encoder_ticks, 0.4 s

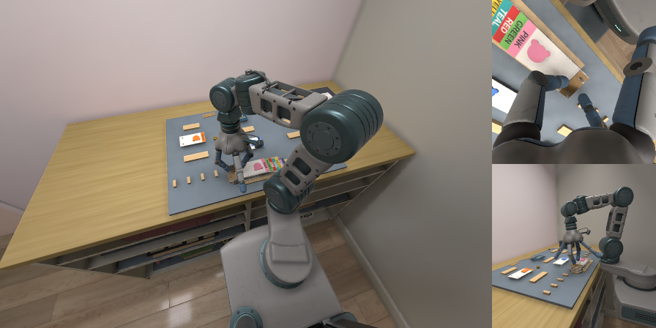R joints 18 -42 -17 126 -22 78 -44, 379 76 1037, -15 2 -99, 1 100 2, 31, tips 0 -26 157, 124 0 139, 0 24 158, -124 0 138. Torso joints 581. Base. Head -17 53. Camera 11 142 1544, 57 -17 -80, -29 -96 0
2252,1568,1851,3486,1795,2931,1550,31,0,-26,157,124,0,139,0,24,158,-124,0,138,581,0,0,2048,1859,2652

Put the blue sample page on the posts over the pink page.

2255,1688,1874,3409,1784,2943,1780,51,0,-36,157,124,0,138,0,35,158,-124,0,138,581,0,0,2048,1859,2652
